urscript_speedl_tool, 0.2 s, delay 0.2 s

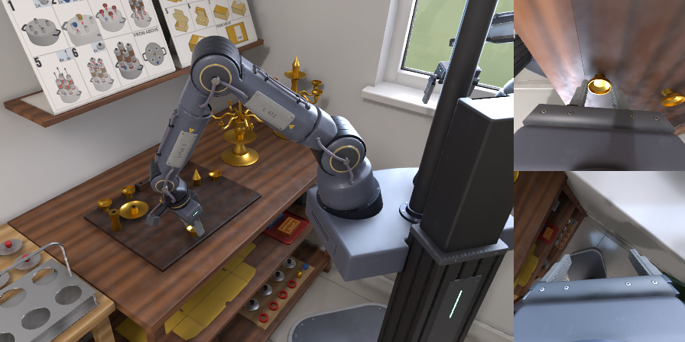R 592 495 1198, -2 97 26, 100 0 8, 110. L -152 759 883, 23 94 26, -74 0 67, 41. Base. Camera 799, 2 54 84, 100 -3 0

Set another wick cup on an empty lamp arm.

speedl(in_tool([0.000, 0.000, 0.000, 0.00, 0.00, 0.00]), a=5) # right
rq_move(0) # right
speedl(in_tool([-0.025, 0.008, -0.039, 0.00, 0.00, 0.00]), a=5) # left
rq_move(184) # left
set_base([0.000, 0.000, 0.00])
